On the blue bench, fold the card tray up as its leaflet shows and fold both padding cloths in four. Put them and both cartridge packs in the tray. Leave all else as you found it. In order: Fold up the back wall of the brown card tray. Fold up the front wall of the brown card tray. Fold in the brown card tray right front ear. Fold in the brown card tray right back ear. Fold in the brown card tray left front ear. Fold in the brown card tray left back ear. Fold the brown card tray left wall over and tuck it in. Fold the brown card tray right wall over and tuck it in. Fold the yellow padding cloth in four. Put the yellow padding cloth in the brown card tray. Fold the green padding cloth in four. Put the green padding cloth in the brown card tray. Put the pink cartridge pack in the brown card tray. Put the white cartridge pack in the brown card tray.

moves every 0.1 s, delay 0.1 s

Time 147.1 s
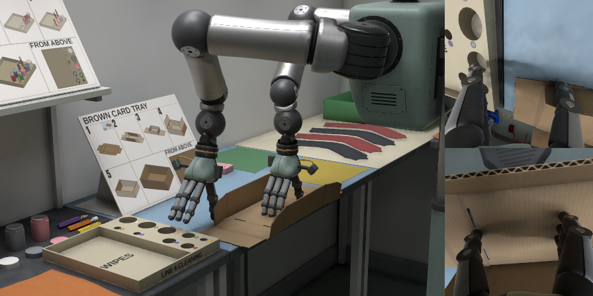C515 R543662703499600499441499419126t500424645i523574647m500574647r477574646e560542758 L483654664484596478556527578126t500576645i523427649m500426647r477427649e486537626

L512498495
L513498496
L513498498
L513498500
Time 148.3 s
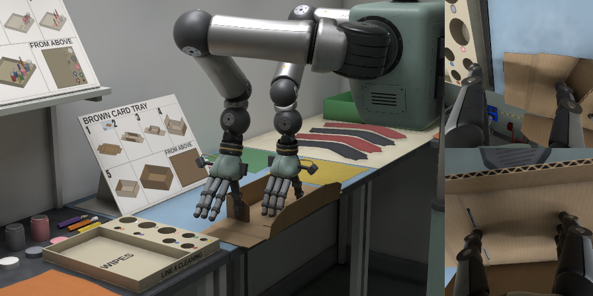C515 R543662703499600499441499419126t500424645i523574647m500574647r477574647e560542758 L498652664484596478556527578126t500575645i523427649m500426647r477427649e486537629

Ri500495502 L509499510
L508500511
Ri500495501 L507500511
Rr500497500 L505500512500500501500t500502500
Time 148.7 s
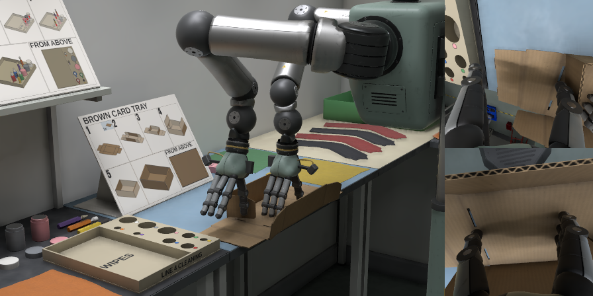C515 R543662703499600499441499419126t500424645i523574647m500574647r477574647e560542758 L502652669485596478556527578126t500575645i523427649m500426647r477427649e488538634

L504500512
L504500513
L503500512e504498511
Rm500497500 L501500510
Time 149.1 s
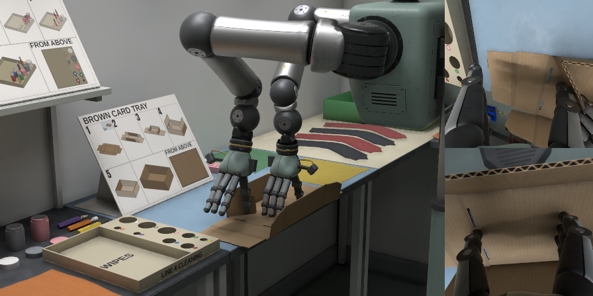C515 R543662703499600499441499419126t500424645i523574647m500574647r477574646e560542758 L504653674484596478556528578126t500577645i523427649m500426647r477427649e489539639

L500500506t500500499
hold
Rr500497502 Lt500500499
hold
